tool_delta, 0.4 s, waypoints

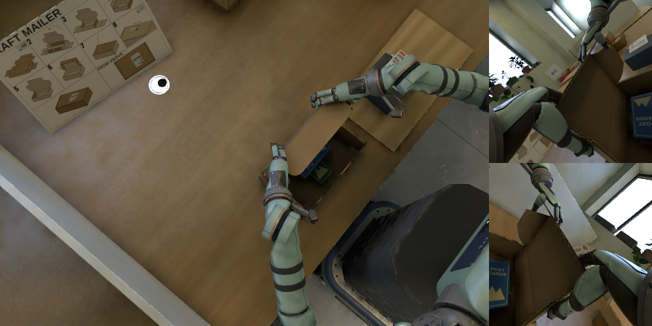R 216 1223 417, -38 93 -3, -92 -38 -8, 72, tips 11 -4 104, 18 81 105, 3 80 106. L 86 1223 263, -2 92 40, 6 40 -92, 72, tips 11 4 104, 17 -81 106, 3 -81 106. Base. Camera 1422, 0 98 21, 100 0 0

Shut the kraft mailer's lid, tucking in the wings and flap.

R532479507479505491497t502502500i500500500m500500500 L529523507520506510477t502484502i500509501m500504500 B500500500
